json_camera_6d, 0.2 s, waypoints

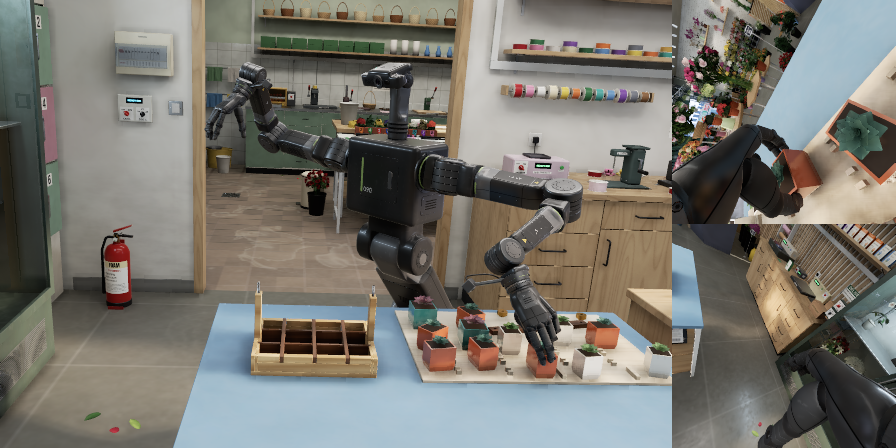R -350 -290 1990, -5 97 25, -71 14 -69, 96, tips 15 -12 123, 21 106 124, 4 106 125, -13 107 122, -28 104 102. L 452 282 1354, 36 89 27, -8 -26 96, 59, tips 15 -8 124, 24 -82 125, 6 -83 126, -10 -41 65, -21 -40 59. Base. Camera 657, 5 -97 -26
{"right": {"position": [-0.350, -0.290, 1.990], "rotation": [0.705, 0.217, -0.675, -0.707, 0.142, -0.693], "gripper": 0.096, "thumb": [0.015, -0.012, 0.123], "index": [0.021, 0.106, 0.124], "middle": [0.004, 0.106, 0.125], "ring": [-0.013, 0.107, 0.122], "little": [-0.028, 0.104, 0.102]}, "left": {"position": [0.452, 0.282, 1.354], "rotation": [-0.929, 0.369, 0.021, -0.082, -0.260, 0.962], "gripper": 0.059, "thumb": [0.015, -0.008, 0.124], "index": [0.024, -0.082, 0.125], "middle": [0.006, -0.083, 0.126], "ring": [-0.010, -0.041, 0.065], "little": [-0.021, -0.040, 0.059]}, "base": [0.000, 0.000, 0.000]}

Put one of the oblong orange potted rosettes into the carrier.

{"right": {"position": [-0.350, -0.290, 1.990], "rotation": [0.705, 0.216, -0.675, -0.707, 0.144, -0.692], "gripper": 0.096, "thumb": [0.015, -0.012, 0.123], "index": [0.021, 0.106, 0.124], "middle": [0.004, 0.106, 0.125], "ring": [-0.013, 0.107, 0.122], "little": [-0.028, 0.104, 0.102]}, "left": {"position": [0.452, 0.279, 1.353], "rotation": [-0.929, 0.369, 0.020, -0.082, -0.260, 0.962], "gripper": 0.042, "thumb": [0.016, -0.017, 0.124], "index": [0.024, -0.080, 0.126], "middle": [0.006, -0.079, 0.125], "ring": [-0.010, -0.041, 0.062], "little": [-0.021, -0.040, 0.057]}, "base": [0.000, 0.000, 0.000]}
